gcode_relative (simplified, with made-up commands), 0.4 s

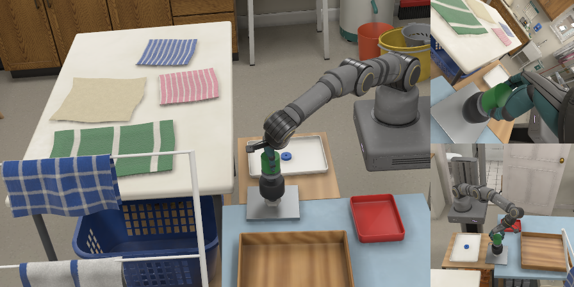R 461 309 161, 0 0 -100, 13 -99 0, 43, tips 13 11 105, 17 67 105, 3 66 105. Base. Camera 467 1647 1221, 8 -80 -59, -99 -3 -10

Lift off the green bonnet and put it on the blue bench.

G91 G1 X0.1 Y-0.1 Z0.4 A0.0 B0.1 C32.8 S29.2
M100 (thumb) -4.3 -29.6 16.2
M100 (index) 1.0 20.1 8.1
M100 (middle) -0.2 10.6 3.4
